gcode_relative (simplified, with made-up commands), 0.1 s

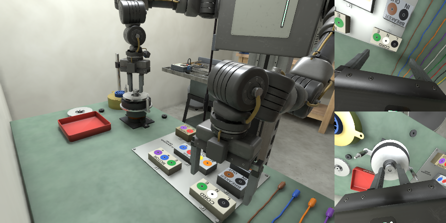R 451 -339 1007, 0 0 -100, -47 88 0, 34. L 640 153 959, 0 0 -100, 0 100 0, 110. Base. Camera 956 278 1253, -69 -60 -40, -67 74 3

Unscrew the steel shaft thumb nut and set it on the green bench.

T1 G91 G1 X0.0 Y0.0 Z0.0 A0.0 B0.0 C-7.1 S34.0
